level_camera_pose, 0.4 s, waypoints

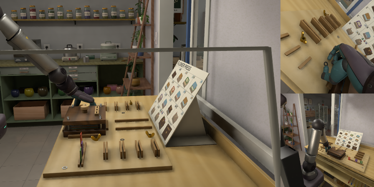R -255 410 1303, 1 100 1, 92 -2 39, 11, tips 17 28 106, 17 66 108, 6 43 74, -10 40 66, -21 39 60. Base. Camera 427, 0 23 97, 100 1 0
R436603576501600501592498539011t500500500i500500500m500500500r500500500l500500500 B500500500

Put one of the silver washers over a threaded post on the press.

R436605576502600501592498539011t500500501l500501500
